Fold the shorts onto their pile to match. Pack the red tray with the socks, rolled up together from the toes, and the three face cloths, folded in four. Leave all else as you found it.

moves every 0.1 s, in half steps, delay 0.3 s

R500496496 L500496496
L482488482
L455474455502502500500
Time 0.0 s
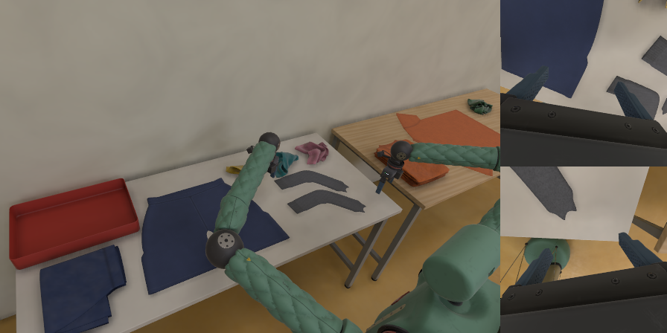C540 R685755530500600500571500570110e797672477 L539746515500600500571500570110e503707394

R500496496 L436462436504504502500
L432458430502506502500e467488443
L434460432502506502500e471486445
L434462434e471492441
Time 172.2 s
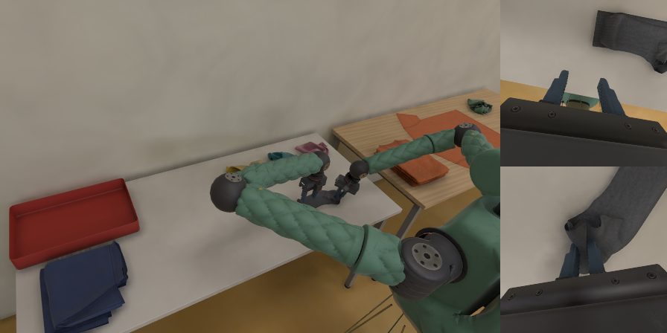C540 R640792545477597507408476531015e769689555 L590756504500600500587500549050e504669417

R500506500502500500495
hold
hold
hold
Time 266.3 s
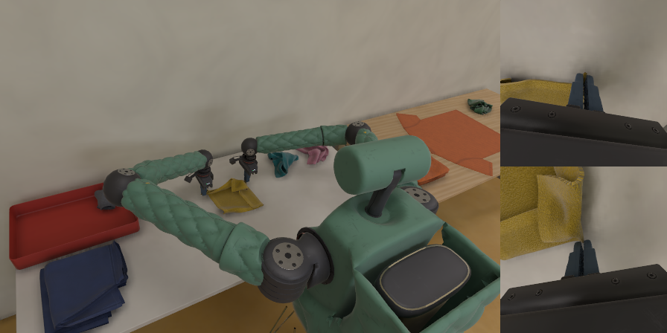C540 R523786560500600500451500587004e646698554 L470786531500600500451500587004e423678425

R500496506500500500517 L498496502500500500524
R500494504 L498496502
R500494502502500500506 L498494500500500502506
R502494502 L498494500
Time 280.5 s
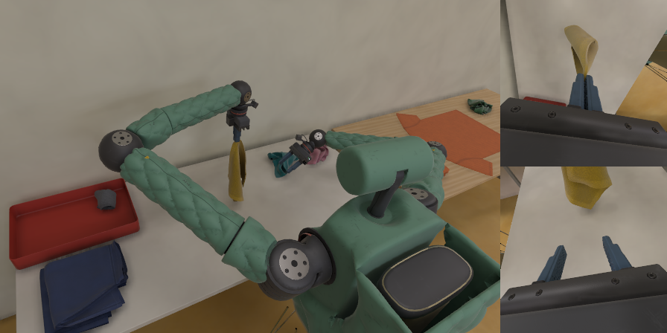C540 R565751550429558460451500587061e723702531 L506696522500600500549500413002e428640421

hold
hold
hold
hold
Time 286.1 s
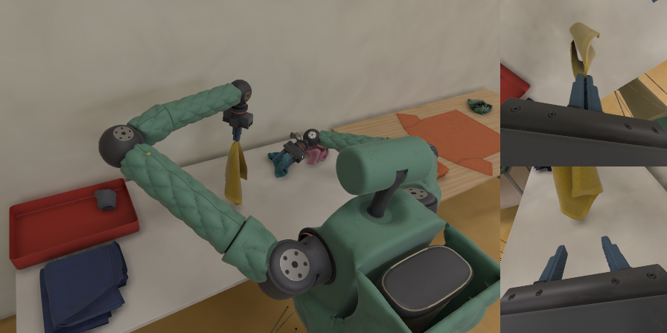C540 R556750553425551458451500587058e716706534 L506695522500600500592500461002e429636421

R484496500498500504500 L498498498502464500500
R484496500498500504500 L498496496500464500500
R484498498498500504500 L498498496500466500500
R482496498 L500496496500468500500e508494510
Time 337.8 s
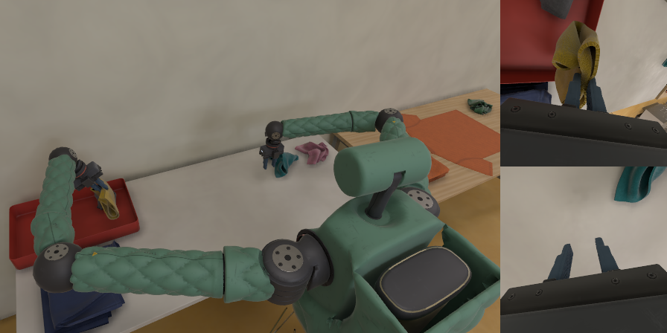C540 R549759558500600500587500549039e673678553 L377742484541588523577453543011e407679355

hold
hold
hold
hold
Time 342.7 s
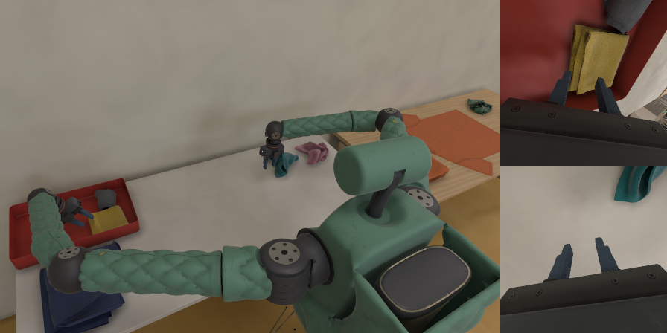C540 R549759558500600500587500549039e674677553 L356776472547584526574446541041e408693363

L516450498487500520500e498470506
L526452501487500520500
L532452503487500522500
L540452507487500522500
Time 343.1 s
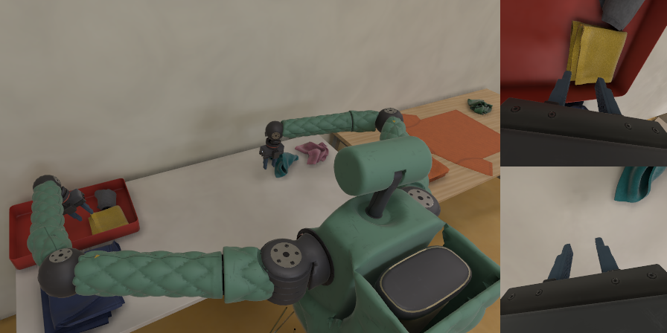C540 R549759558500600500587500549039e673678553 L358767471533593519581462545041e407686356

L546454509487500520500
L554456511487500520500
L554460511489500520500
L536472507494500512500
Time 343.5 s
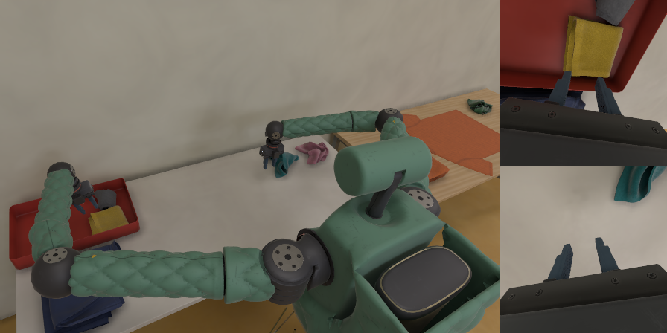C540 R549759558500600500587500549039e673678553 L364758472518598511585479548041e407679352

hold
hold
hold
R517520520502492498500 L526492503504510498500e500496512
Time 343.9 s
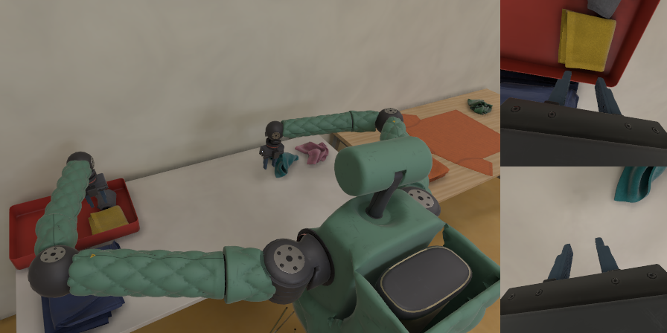C540 R549759558500600500587500549039e673678553 L372751474507600505587491549041e408676351

R533540541502484498500 L552486507508520494500
R541550547502480498500 L562482510510524494500
R539546545502478498497 L562486508510522492500
R533544541504478496500 L558488507512522492500
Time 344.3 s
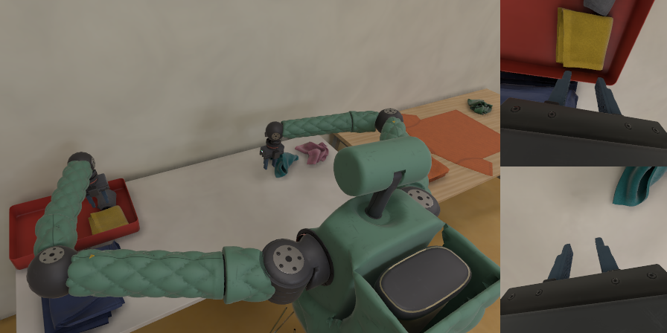C540 R550762561501600501585499552039e674678553 L375751474509599506589489544041e408676350

R531544539504480496500e496520500 L556490507512524492500
R527542533504480498500e490512502 L556490509512524492500
R525538531504480498500e492514502 L558488509510524492503e498506512
R521538525502480498500e490522502 L560492508510522492500e498510514
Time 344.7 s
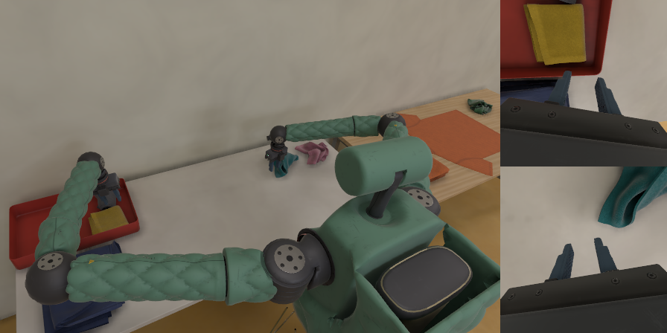C540 R558772570503600503576496565036e678683552 L388749476516598512594482528041e408676347

R517530522502480498500 L560486512512522494500e498502514
R516532516504480496500 L558494509512522494500e498508516
R512530510504480496500 L558492511512524492500e497506520
R508530504 L558492511510524492500e497508522
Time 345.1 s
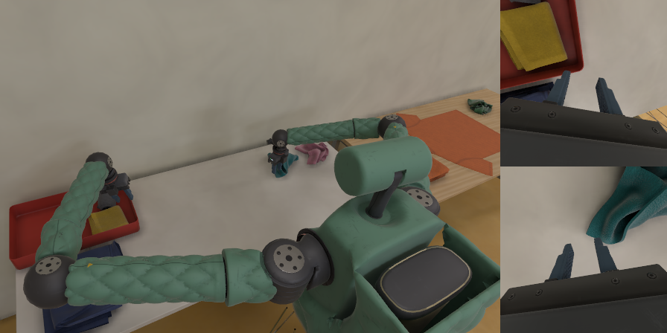C540 R562781576504600505566494575036e679685551 L399747478523596516596475510044e408677345

R506524504502496500500 L556494511510524492500e497506522
R504522504 L556494511512522492500
R504520502 L556494513512522492503
R504520500 L556496513514522494500
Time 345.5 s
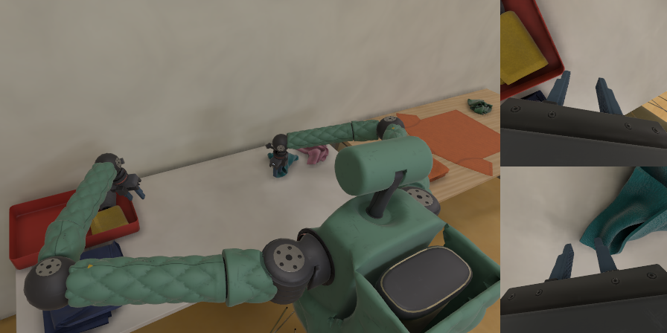C540 R564788579506600507557491582036e678687551 L411747481531593519595470491044e408678344

R504516500500500500494 L558496513518522496500
R504508502 L554496513522520497500
R506500504500500502489 L556496513522522497500
L556498513522522497500e498508516
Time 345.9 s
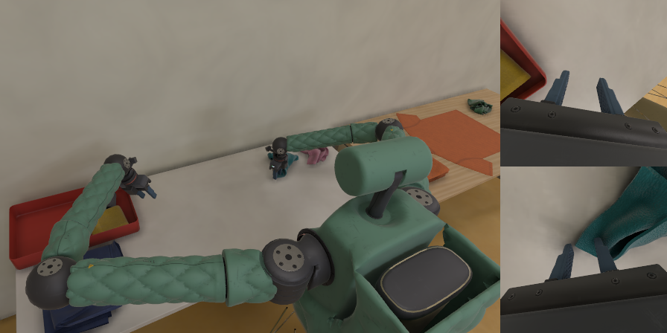C540 R565793579505600507557491582036e677690551 L422747484538590522591468473047e408679345

R506500504500500500494 L556498515522520497500
R506500504 L556500515522520497503
R506502504500500500495 L556500515520522497500
R506502504 L554498515522522497500
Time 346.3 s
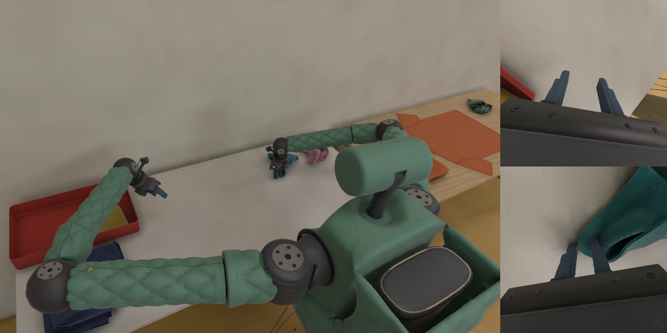C540 R565793580505600507557491582019e678690551 L433747486544585530584472455047e408681344

R506502504500500500496 L554500515522520495500
R506502504 L554500515522520495500
R506502504500500500495 L554500517520520497500e497514530
R508502506 L554502517522522497500e497512530
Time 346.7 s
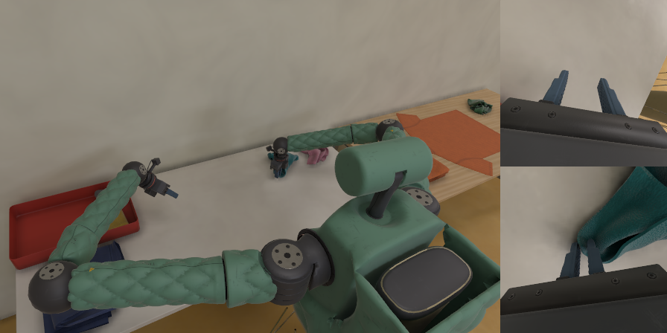C540 R566793581505600508557491582013e678690551 L443747489551579534577477440050e408683345

R508502506 L552502517522522497504
L554504517522520497500
L554504517520520497505
L554504517520520497500
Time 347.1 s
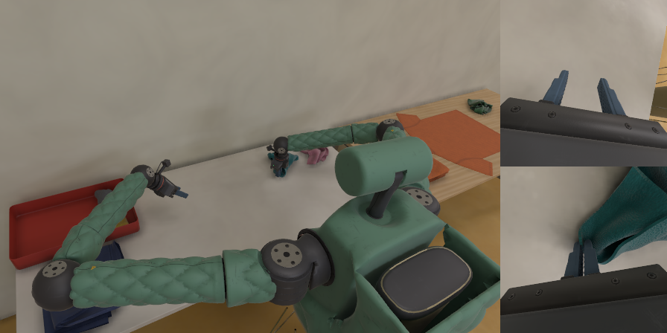C540 R566793582505600508557491582004e678690551 L454748493560571538564486425050e408686348

L548504517520520497500
L532500511514512498500
hold
hold
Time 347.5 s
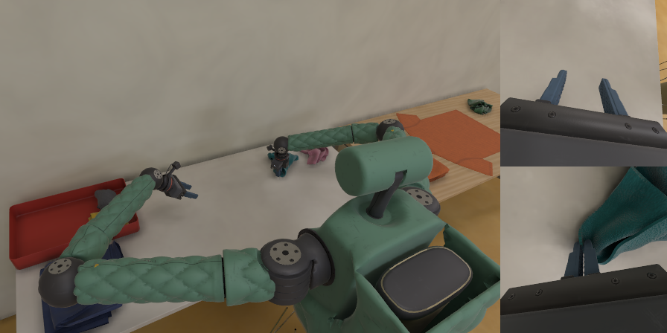C540 R567793583505600508557491582004e678690551 L465750497567564539552497415055e408690352

hold
R502480496496500502500 L502498500
R498456494494500504500
R494442492494500504500
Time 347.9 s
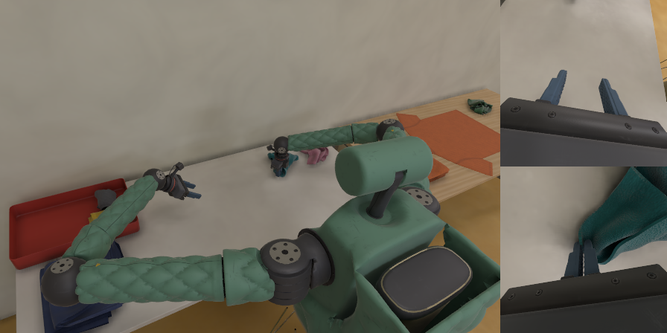C540 R567793583505600508557491582004e678690551 L468750498569561539549500413055e408692354

R492438486496500504500e496482502
R488438482496500504500e490476504
R488438482494500504500 Le499500520
R487438480494500504500
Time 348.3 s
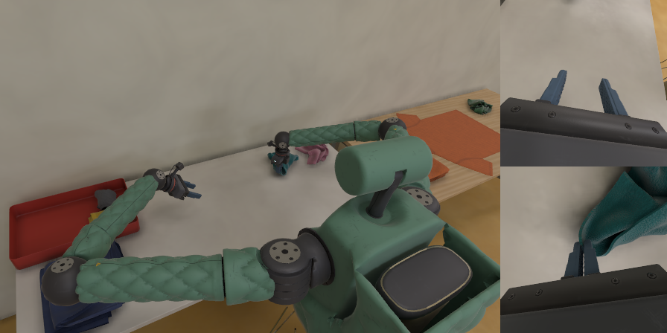C540 R565785581503600504557495582004e680688551 L468750498569561539549500413055e408692354

R483432480494500504500
R481438475
R477432471
R471430463
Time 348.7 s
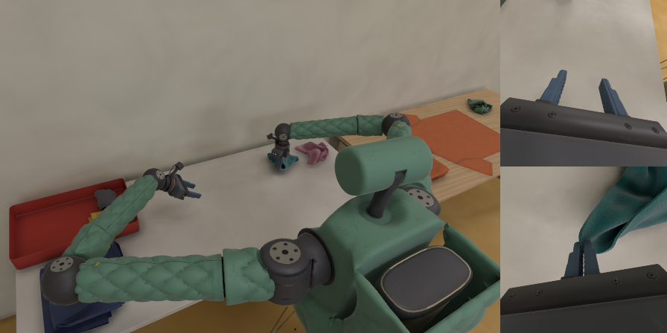C540 R562772578501600501557499582004e682682551 L467750498569561539549500413055e408691354

R467430457
R459424451e460468507
R457424447
R455426445
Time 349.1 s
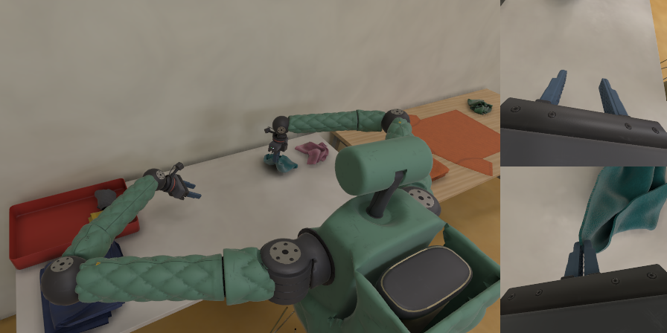C540 R556758571500600500557500582004e680677551 L467750498569561539549500413055e408691354

R457426445
R457430449
R461430449e450470505
R465434453e452468503
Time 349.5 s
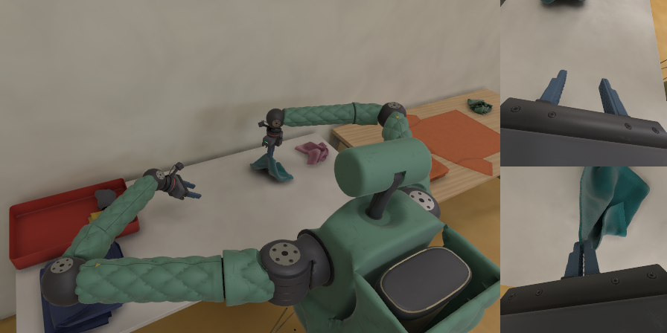C540 R547743560500600500557500582004e673670552 L467750498569561539549500413055e408692354

R469436459
R473442463
R477442467
R479446469
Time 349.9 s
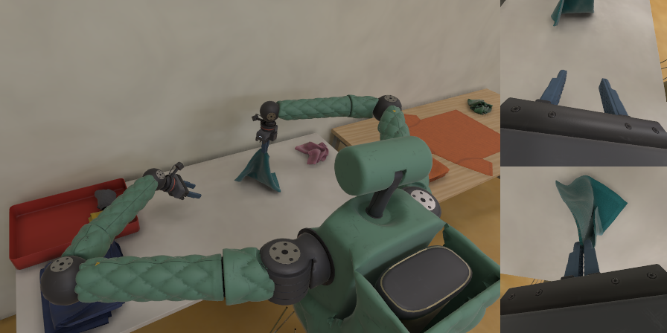C540 R539729551500600500557500582004e666663553 L467750498569561539549500413055e408691354

R479446469
R481448471e466478499
R483448472e468474497
R485450474
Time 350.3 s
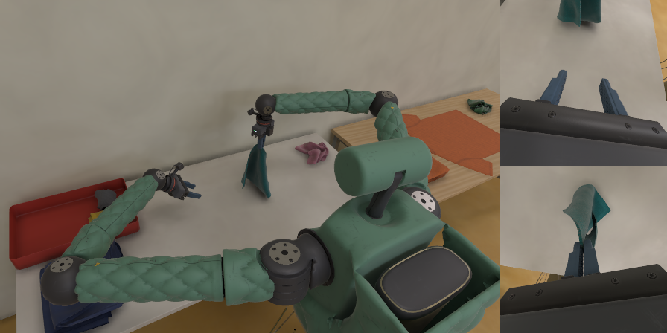C540 R533718544500600500557500582004e660658552 L467750498569561539549500413055e408692354

R487454476
R487454478
R489456480
R491456480
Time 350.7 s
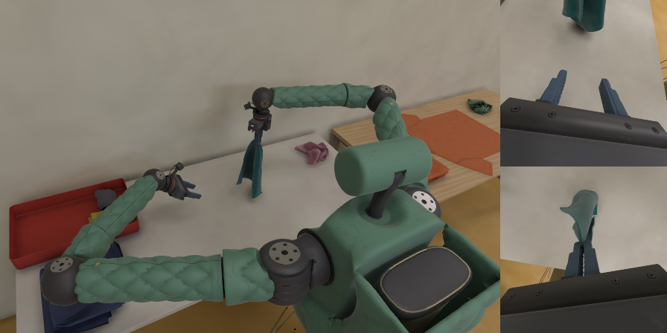C540 R529708538500600500557500582004e655652552 L467750498569561539549500413055e408692354

R492462484
R496476490
hold
R504498498
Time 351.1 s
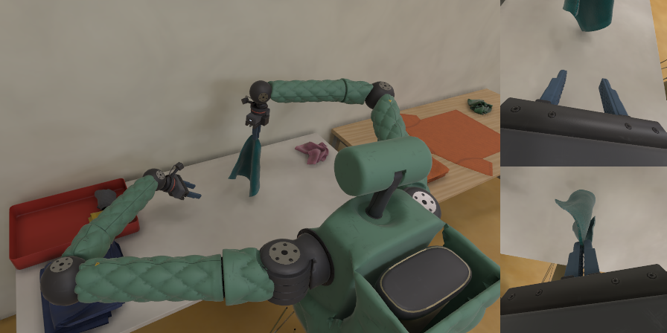C540 R526699534500600500557500582004e652647551 L467750498569561539549500413055e408692354

hold
hold
hold
R504496496
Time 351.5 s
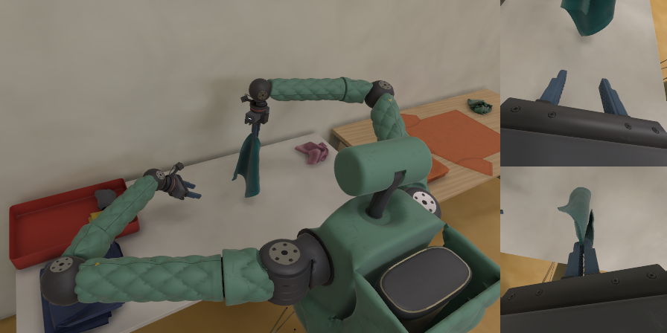C540 R525698534500600500557500582004e651646551 L467750498569561539549500413055e408692354

hold
hold
hold
hold
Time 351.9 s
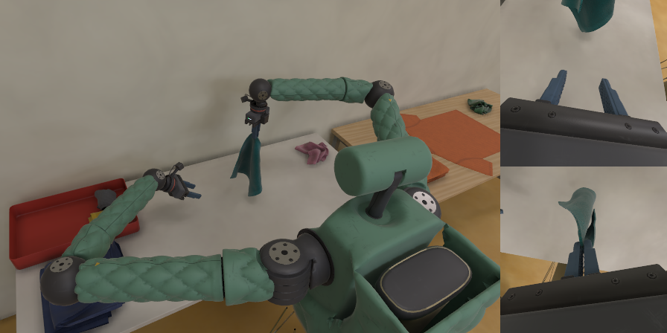C540 R525698533500600500557500582004e651646551 L467750498569561539549500413055e408692354

hold
hold
R504496498
hold
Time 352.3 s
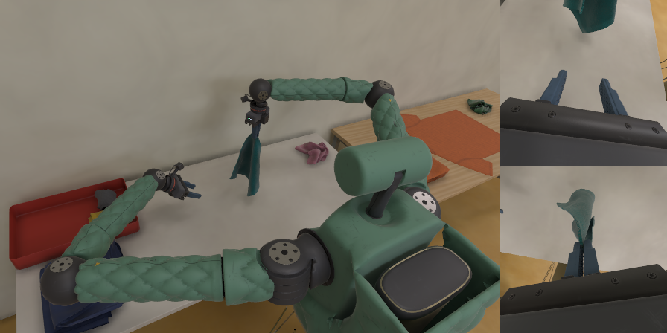C540 R525698533500600500557500582004e651646551 L467750498569561539549500413055e408692354

hold
hold
hold
hold
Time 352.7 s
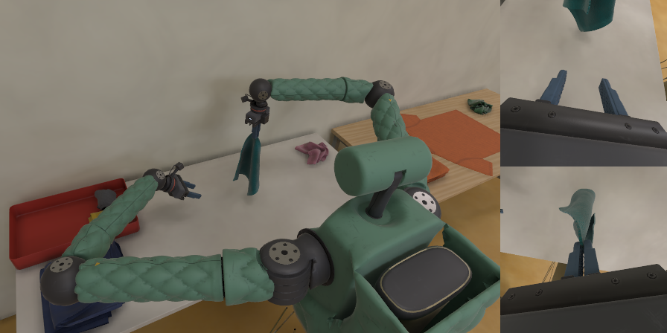C540 R525698533500600500557500582004e651646551 L467750498569561539549500413055e408692354

hold
hold
hold
hold
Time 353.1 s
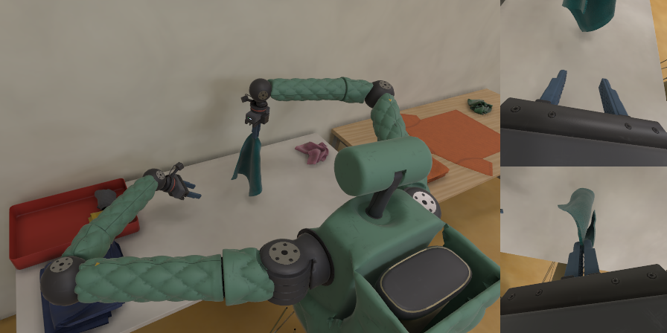C540 R525698533500600500557500582004e651646551 L467750498569561539549500413055e408692354

hold
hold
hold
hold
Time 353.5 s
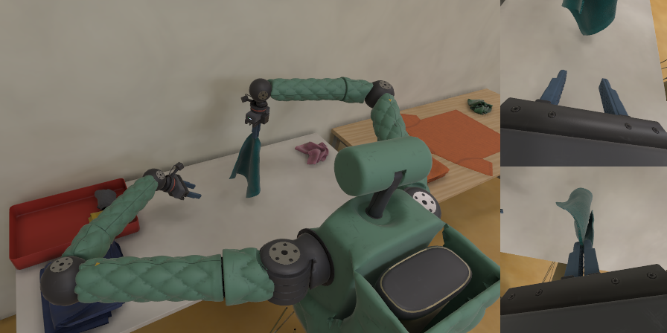C540 R525698533500600500557500582004e651646551 L467750498569561539549500413055e408692354

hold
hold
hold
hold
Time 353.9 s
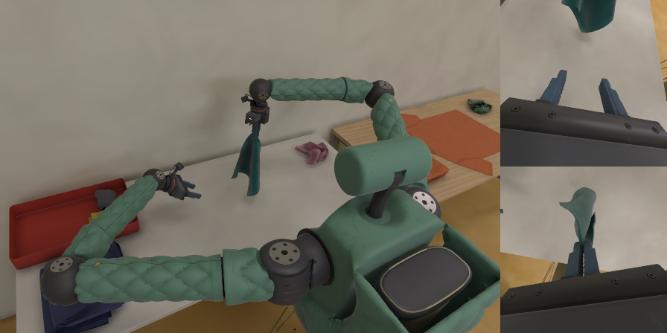C540 R525698533500600500557500582004e651646551 L467750498569561539549500413055e408692354

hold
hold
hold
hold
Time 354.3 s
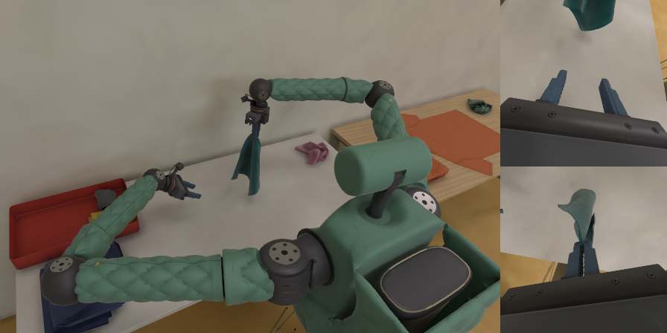C540 R525698533500600500557500582004e651646551 L467750498569561539549500413055e408692354

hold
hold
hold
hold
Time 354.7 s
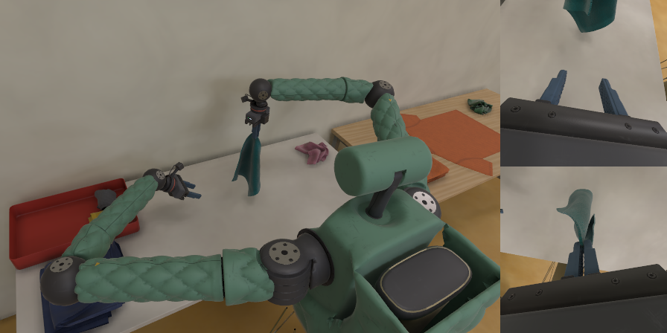C540 R525698533500600500557500582004e651646551 L467750498569561539549500413055e408692354

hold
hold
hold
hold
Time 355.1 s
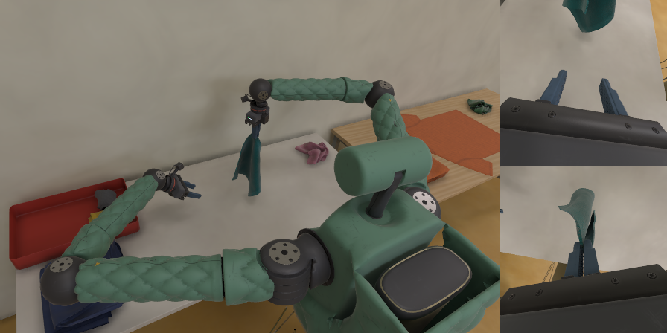C540 R525698533500600500557500582004e651646551 L467750498569561539549500413055e408692354

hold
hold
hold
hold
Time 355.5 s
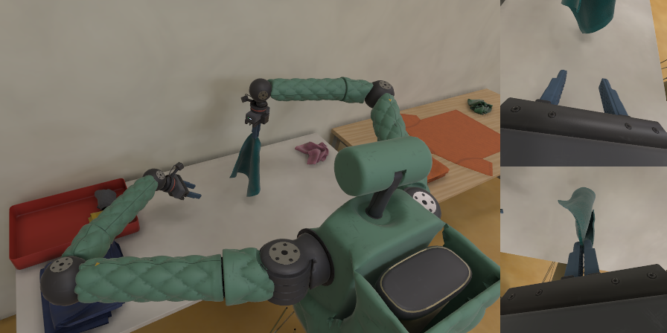C540 R525698533500600500557500582004e651646551 L467750498569561539549500413055e408692354

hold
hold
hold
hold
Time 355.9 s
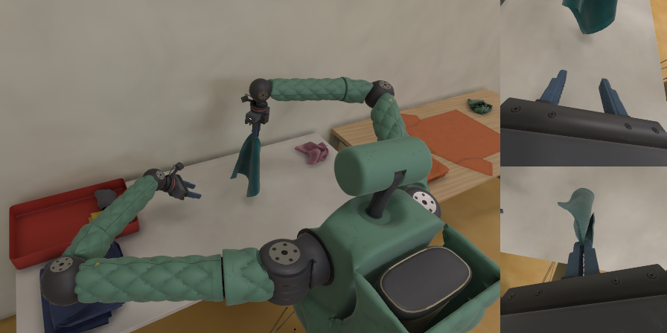C540 R525698533500600500557500582004e651646551 L467750498569561539549500413055e408692354

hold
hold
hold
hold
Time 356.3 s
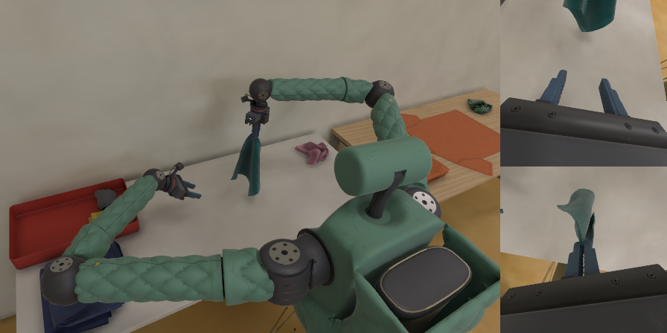C540 R525698533500600500557500582004e651646551 L467750498569561539549500413055e408692354

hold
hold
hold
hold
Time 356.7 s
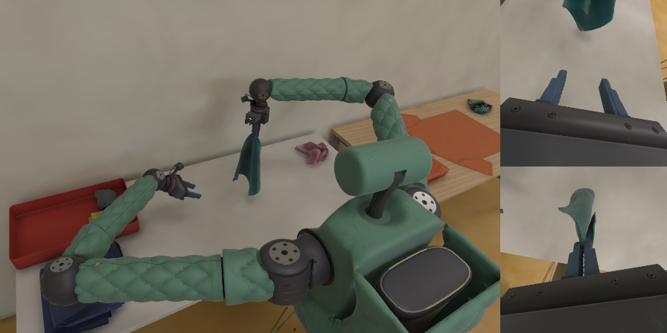C540 R525698533500600500557500582004e651646551 L467750498569561539549500413055e408692354

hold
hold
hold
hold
